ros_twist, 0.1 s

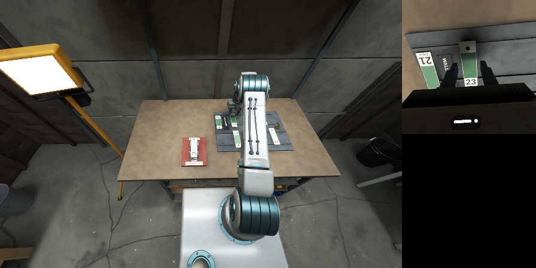R 701 -101 57, 0 0 -100, 0 -100 0, 45. Base. Camera -3 148 795, 59 -2 -81, -3 -100 0

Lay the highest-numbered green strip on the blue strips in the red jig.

twist: {linear: {x: 0.079, y: -0.007, z: -0.060}, angular: {x: 0.00, y: 0.00, z: 0.00}}
gripper: {position: 0.045}
cmd_vel: {linear: {x: 0.000, y: 0.000}, angular: {z: 0.00}}
